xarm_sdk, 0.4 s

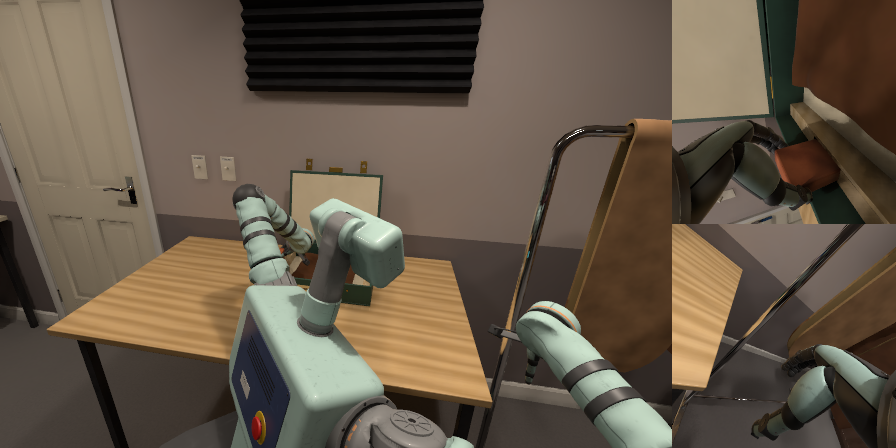R 524 -188 181, 9 2 -100, 96 26 9, 70, tips 13 -2 105, 18 80 105, 4 81 105. L 289 709 99, -53 52 -67, -64 -77 -9, 53, tips 13 -6 105, 17 -72 105, 3 -72 105. Base. Camera -102 -437 703, 46 81 -37, 87 -49 1
right.set_servo_cartesian([524.2, -188.5, 181.4, 174.9, 0.1, 105.4])
right.set_gripper_position(738)
right.move_thumb(12.8, -1.9, 104.5)
right.move_index(17.9, 80.4, 105.0)
right.move_middle(3.6, 80.9, 105.3)
left.set_servo_cartesian([288.8, 708.7, 98.9, -172.5, 47.8, -34.2])
left.set_gripper_position(561)
left.move_thumb(13.4, -6.0, 104.6)
left.move_index(17.5, -71.6, 105.1)
left.move_middle(3.2, -71.8, 105.1)
base.move(0.0, 0.0, 0.0)

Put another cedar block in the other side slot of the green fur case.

right.set_servo_cartesian([524.4, -188.1, 181.3, 174.9, 0.0, 105.4])
right.set_gripper_position(741)
right.move_middle(3.6, 81.0, 105.4)
left.set_servo_cartesian([291.1, 710.9, 92.9, -177.0, 48.2, -37.6])
left.set_gripper_position(407)
left.move_thumb(13.5, -20.9, 103.5)
left.move_index(16.9, -62.1, 105.2)
left.move_middle(3.5, -66.6, 105.1)
